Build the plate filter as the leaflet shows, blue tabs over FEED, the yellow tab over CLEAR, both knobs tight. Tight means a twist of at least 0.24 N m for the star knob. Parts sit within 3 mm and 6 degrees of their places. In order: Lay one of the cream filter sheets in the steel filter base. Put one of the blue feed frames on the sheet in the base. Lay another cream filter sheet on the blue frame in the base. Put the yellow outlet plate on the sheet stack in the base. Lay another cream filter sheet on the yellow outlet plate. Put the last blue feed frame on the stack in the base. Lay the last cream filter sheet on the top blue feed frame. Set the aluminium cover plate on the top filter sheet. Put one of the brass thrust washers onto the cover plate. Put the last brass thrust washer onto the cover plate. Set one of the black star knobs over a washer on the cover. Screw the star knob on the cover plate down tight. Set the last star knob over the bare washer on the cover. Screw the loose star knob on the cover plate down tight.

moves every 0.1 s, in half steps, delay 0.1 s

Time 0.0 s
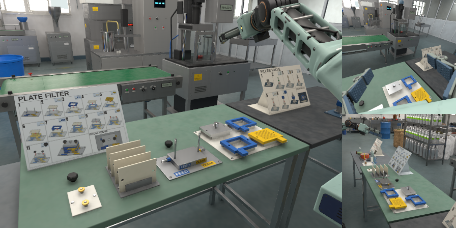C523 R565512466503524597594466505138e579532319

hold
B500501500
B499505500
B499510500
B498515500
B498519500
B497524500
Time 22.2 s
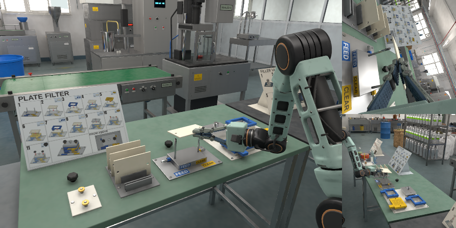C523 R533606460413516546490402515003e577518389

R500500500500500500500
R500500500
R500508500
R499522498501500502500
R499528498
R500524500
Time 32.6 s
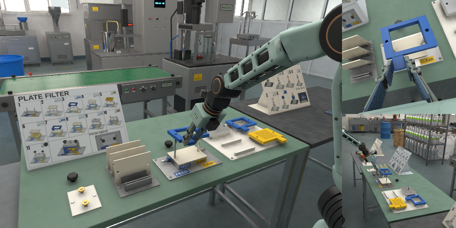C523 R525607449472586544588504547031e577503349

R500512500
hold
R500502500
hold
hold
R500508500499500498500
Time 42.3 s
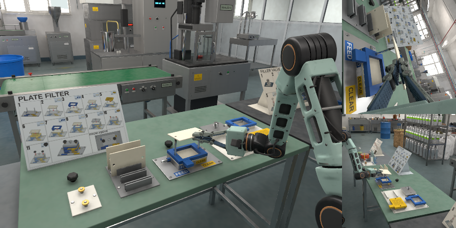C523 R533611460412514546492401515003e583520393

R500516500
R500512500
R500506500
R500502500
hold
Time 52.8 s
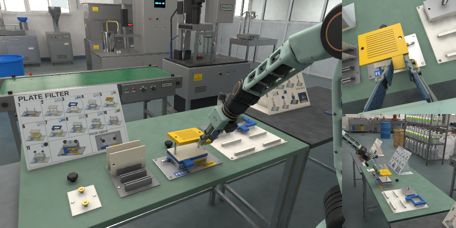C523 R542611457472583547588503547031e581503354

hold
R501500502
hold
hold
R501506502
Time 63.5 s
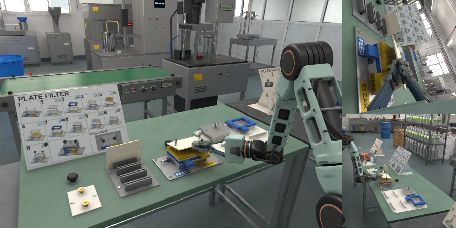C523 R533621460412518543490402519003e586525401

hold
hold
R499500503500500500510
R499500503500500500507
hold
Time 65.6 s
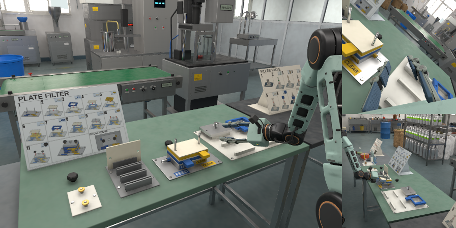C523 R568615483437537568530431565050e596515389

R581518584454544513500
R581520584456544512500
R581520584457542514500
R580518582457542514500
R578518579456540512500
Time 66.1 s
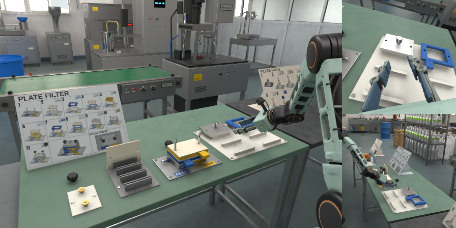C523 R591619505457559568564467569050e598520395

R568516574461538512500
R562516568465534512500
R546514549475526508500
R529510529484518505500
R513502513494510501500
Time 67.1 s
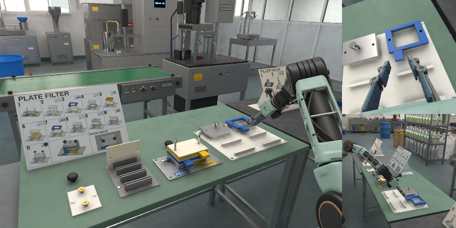C523 R611624525471579554588499547050e596537412

hold
hold
R495512510
R491526520
R487538529
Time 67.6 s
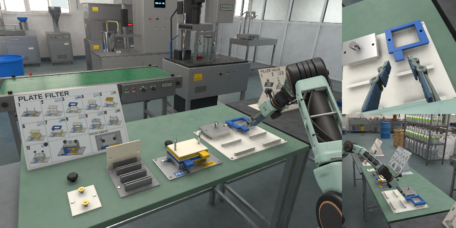C523 R610625526471579554588499547050e596538413

R485538530501500502500
R487532524
R492524519
R496512509
hold
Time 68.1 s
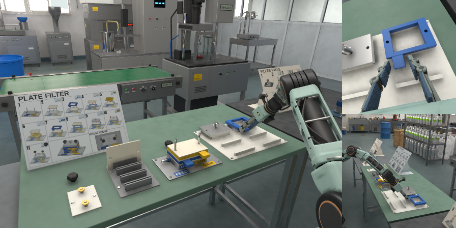C523 R607634533471579554588500548050e597547418

hold
R502500499500498500460
R500500500500498500460
R500500500500500500460
R500500500500502500460
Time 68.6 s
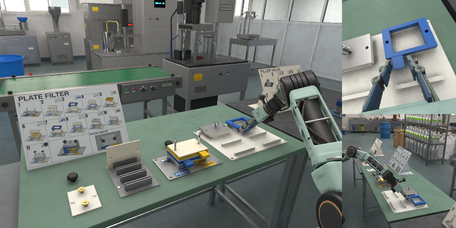C523 R607634533470579554588500548039e597548419

R502500499500500500467
hold
R500500500
hold
hold
R499478498
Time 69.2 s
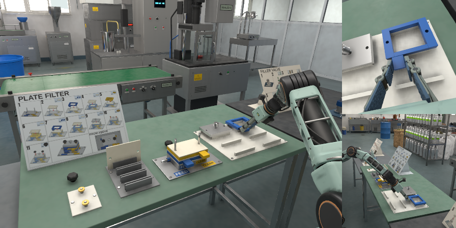C523 R607634533470579554588500548031e597547419

R494454494
R472438473
R446438446e455428448
R427446425
R421458415497500499500
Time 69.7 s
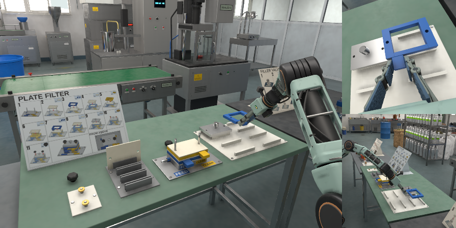C523 R599621525471578555588500548031e592537412

R420466413496500500500
R417466412
R417466412496498500500
R416466411
R416468411
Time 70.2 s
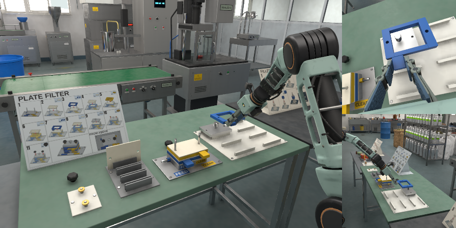C523 R576612501471579553588501548031e581517389

R418470411497500502500
R416472411
R416476411
R416482411497498499500
R416488411
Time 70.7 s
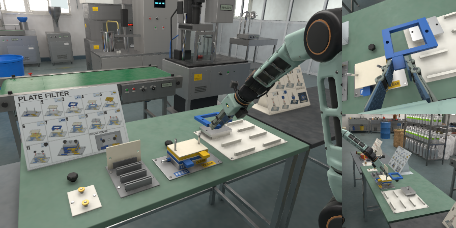C523 R553604477470580552588502547031e580506366

R414494412
R416496411497500502500
R424500420
R435504432
R453506449
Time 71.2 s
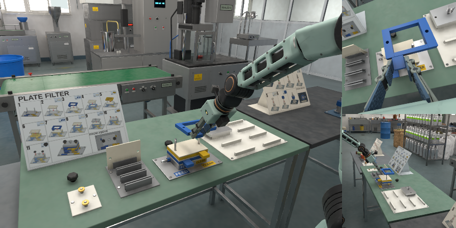C523 R531603454470581551588503547031e584502351

R471504468497500499500
R483500484
hold
hold
hold
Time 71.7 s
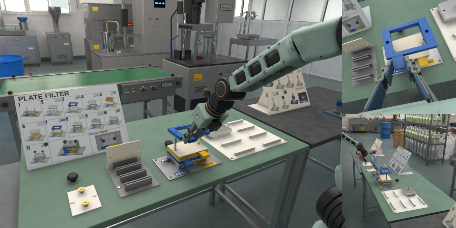C523 R525604448470581550588504547031e582502346

R500500500
R500504500501498502500
R497512499502498503500
R498520501
R500522500
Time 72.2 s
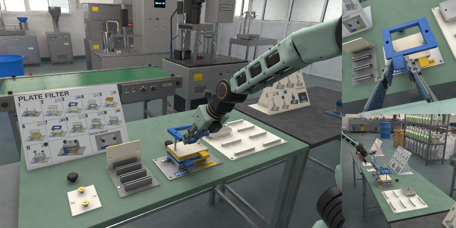C523 R525605448468580550588505548031e582502347

R500520500e480502502
R500516500
R500512500
hold
hold
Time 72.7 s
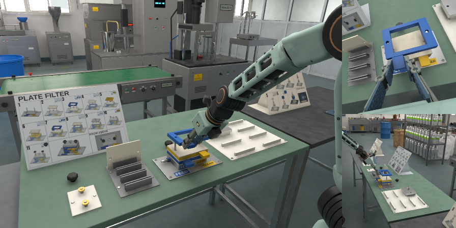C523 R525610448468580550588505548031e578503348

hold
R500508500
R500516500
R501518502502502499500
R501514502
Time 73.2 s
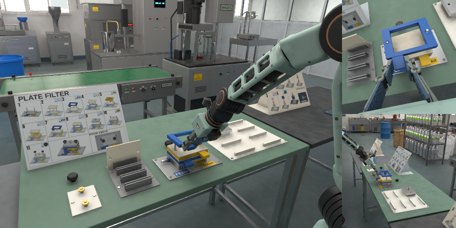C523 R525612448468580550588505548031e577503349

R500508500
hold
hold
R500518500504500500500
R501536497508500498500
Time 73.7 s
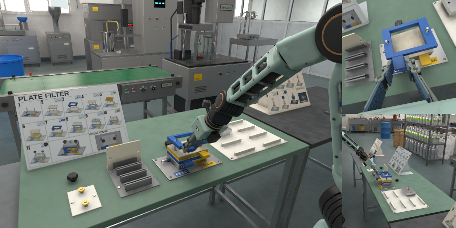C523 R525614448469580551588504548031e576503350

R502540499508500498500
R502528499
R502514499
hold
hold
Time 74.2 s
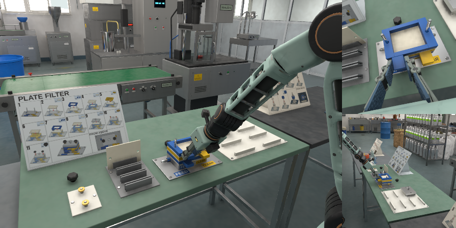C523 R525622448469578554588501548031e577504356

R500502500499500498515
hold
R500500500500500500500
hold
hold
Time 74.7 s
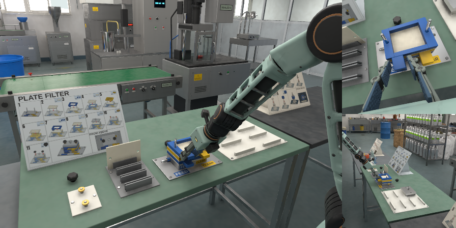C523 R525622448470579554588501548046e576504356

hold
R505486490
R511472479
R495462480500488500500
R473456493499470498500
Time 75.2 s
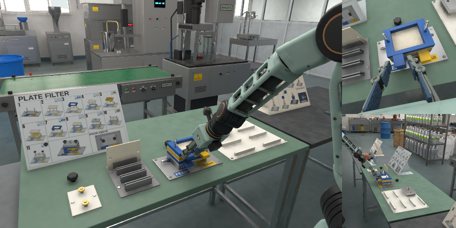C523 R526618445469579554587501549046e577503351

R450456509499456498500
R431462518501446497500
R420468527501440497482
R417472529500438500500
R420480527500440500500e457528568
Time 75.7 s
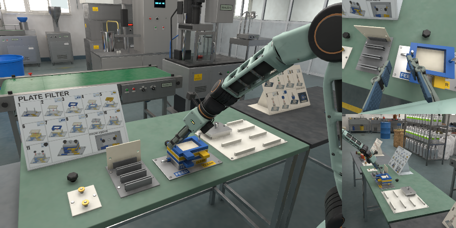C523 R510608449451580534556499583042e577504356

R419486525500440500500e452538576
R420492527500440500500
R419498528500438500500
R420504530500438500500
R420512530500440500500
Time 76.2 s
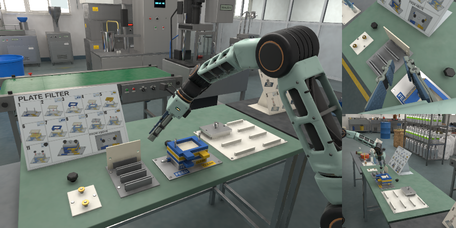C523 R488605457442582501501499600028e562516376

R427516526501446502500
R436516522501452502500
R451514520501462502500
R463512516501474502500
R477508509501486502500
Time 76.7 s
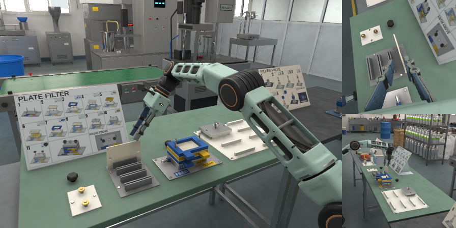C523 R471609463449582476457499590028e550544401

R489502502501494502500
hold
hold
hold
hold
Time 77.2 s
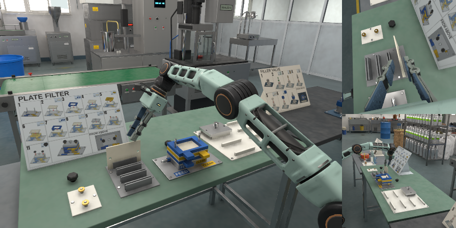C523 R469610463449582474453499588028e548552405

R492512498
R484524493
R478532490498498501500
R477534488
R480532491
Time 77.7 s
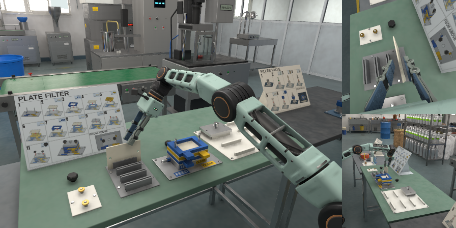C523 R466615462449582473452499588028e547554405

R486520492
R493510497
hold
hold
R500500500500500500472
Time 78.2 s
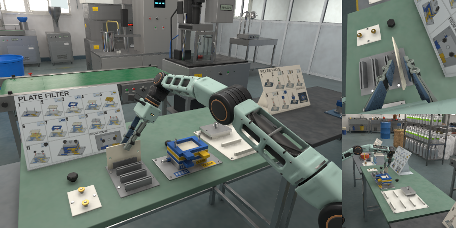C523 R463619461449582473452499588028e545556405

hold
hold
hold
hold
hold
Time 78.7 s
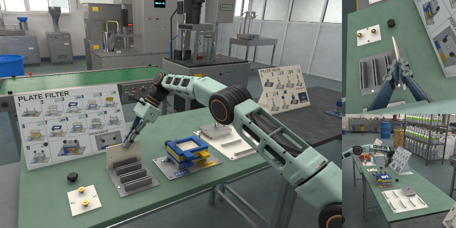C523 R463619460449582473452499588003e545556405

R500500500500500500500
hold
hold
R500476500
R503450501501500502500
R513434499511500507500
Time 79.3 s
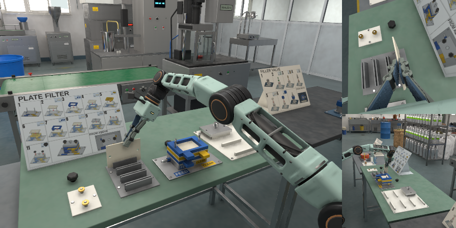C523 R463616460449582473452500588003e545556405

R525430494522500513500
R536442490530500515500
R541472491534500517500
R543490490535500519500
R552490490541500522500
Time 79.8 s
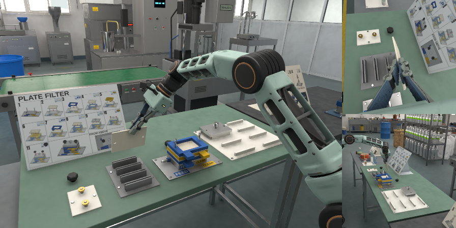C523 R471602459437578492455471584003e555530391

R563488488548498525500
R570490488549500524500
R569496491543500521500
R569502494539498518500
R577506500538498521500
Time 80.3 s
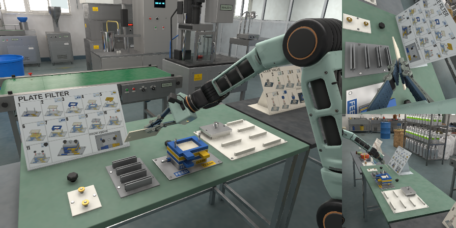C523 R488600456422558522466430563003e575511376

R586508504538498521500
R597510509540498520500
R610516516540500520500
R612522519536500520500
R604524517530498519500
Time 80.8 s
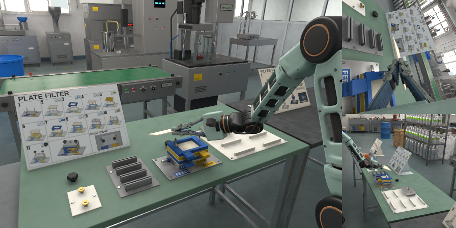C523 R515603458413531539482407532003e585510378

R584520515525498515500
R560514510518498510500
R533510504510498505500
R513504502
hold
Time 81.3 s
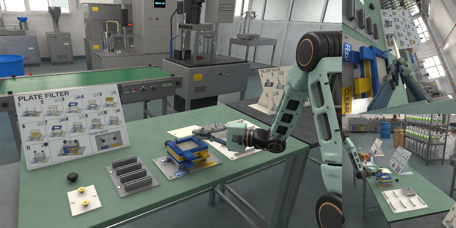C523 R533607460410514542491402515003e591518392

hold
hold
hold
R500512500501502502500
R501524502
R501526502
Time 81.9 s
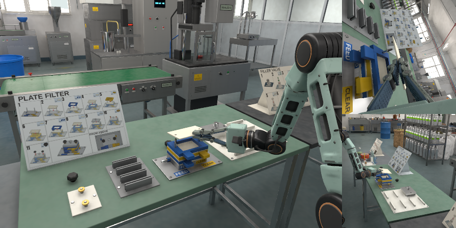C523 R533609460411514543492401515003e591518393

R500520500
R500516500
R500514500
R500510500
hold
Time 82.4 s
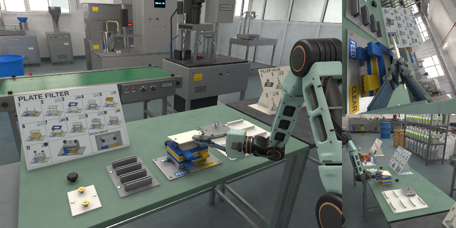C523 R533614460411514543492401515003e591522398

hold
hold
R499508503497500499500
R499518503493500497500
R499520503493500497500
R498514501493500497500
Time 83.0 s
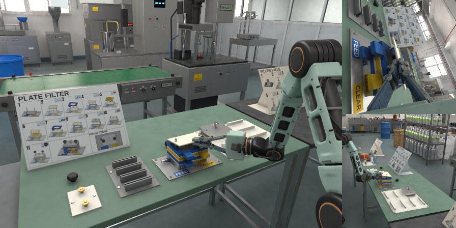C523 R533616460411516543491402518003e591523399

R499506503
hold
hold
R498502501500500500510
R498502501500500500507
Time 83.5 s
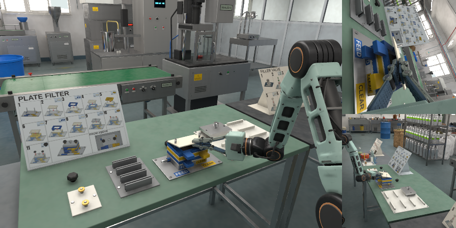C523 R533617461411518542490402520004e590523399

R498500501
hold
hold
hold
R508500486
R517498471
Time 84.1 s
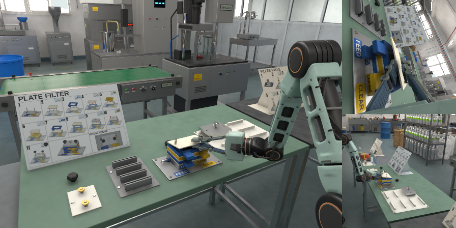C523 R533617461411518542490402520013e590523399

R524496462
R525496464497504502500
R533486492484516505500
R542474524470526509500
R545472543462532511500
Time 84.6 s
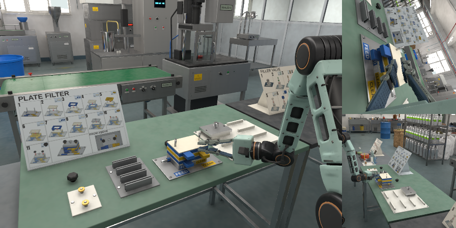C523 R539616454413518546493403525013e593519394

R542478554460536510533
R540484562458538511500
R539488568459540513500
R534496573459540513500
R531502575458538511500
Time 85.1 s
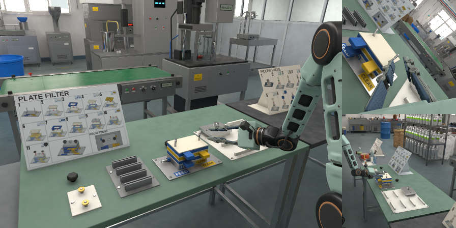C523 R551610469429530564518420558033e594512382

R530508577460538510500
R528510581460538510500
R526514582458538511500
R525516581460538510500
R522514571464534510500e511516530
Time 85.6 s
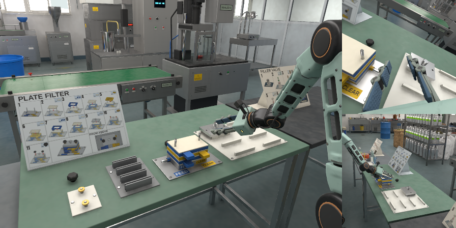C523 R560612491449550570549451572046e593512383

R518512561470528509500e517518532
R521508558474526507500e504522533
R519510559474526507500e471526534
R516508558473526509500e448530538
R515510556473526509500
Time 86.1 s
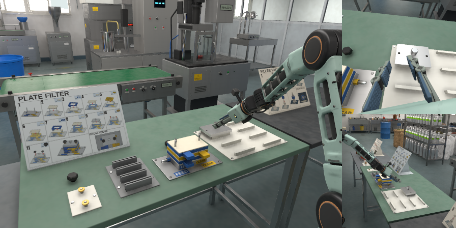C523 R566615509463567564572477566046e593517392

R519510559472528508500
R518510557472528508500
R514508543478522506500
R509506527487514506500
R506502513495508503500
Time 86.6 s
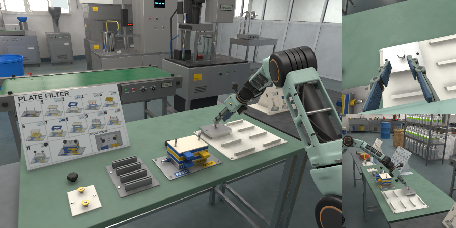C523 R570618523471580553586497551046e580530404

hold
hold
hold
R495512510
R491526520
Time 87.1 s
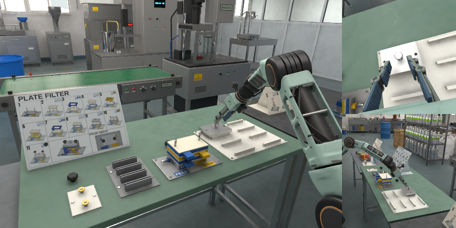C523 R571618525472581552588500548046e580532406

R487536524
R486536527503502501500
R488532523
R491524517
hold
